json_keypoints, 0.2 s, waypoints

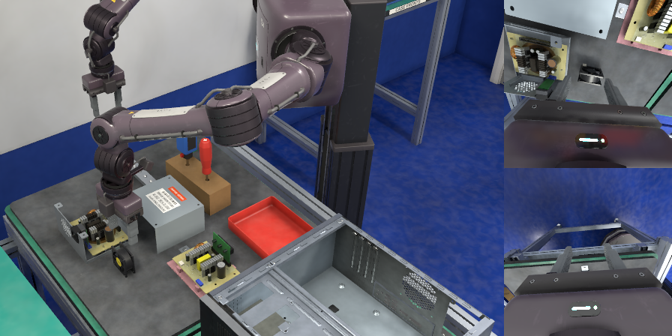R 548 -204 103, 0 0 -100, -87 -50 0, 61. L 501 328 107, 1 -1 -100, -60 80 -1, 64. Base. Camera 393 1515 1183, -12 -78 -61, -99 14 2
{"right": {"points": [548.0, -204.6, 223.1, 582.9, -184.4, 103.2, 513.0, -224.5, 103.1]}, "left": {"points": [499.8, 328.7, 227.0, 475.3, 361.2, 106.6, 526.0, 294.2, 107.5]}, "base": [0.0, 0.0, 0.000]}

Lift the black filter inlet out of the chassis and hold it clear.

{"right": {"points": [548.4, -204.8, 222.6, 583.2, -184.4, 102.6, 513.3, -224.6, 102.6]}, "left": {"points": [520.9, 318.5, 243.1, 495.4, 337.1, 123.0, 546.3, 298.3, 123.2]}}
